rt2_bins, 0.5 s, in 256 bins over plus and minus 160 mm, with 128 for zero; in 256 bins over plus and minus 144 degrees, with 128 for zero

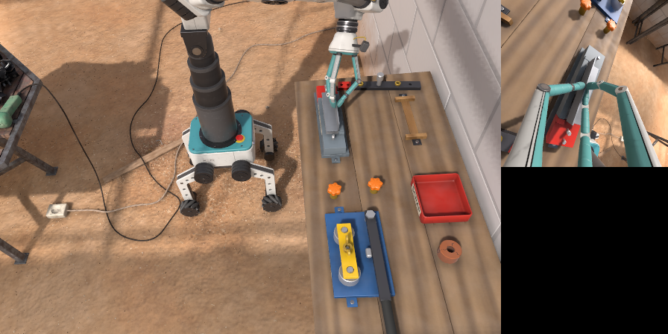R 450 -408 935, -17 -59 -79, -98 6 17, 0, tips 0 -5 197, 3 4 198, -3 4 199. Base. Camera 294 -1316 1865, -8 60 -80, 99 0 -11

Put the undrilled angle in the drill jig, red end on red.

0 129 129 118 125 128 128 139 128 128 128 128 128 128 128 128 128 128 128 128
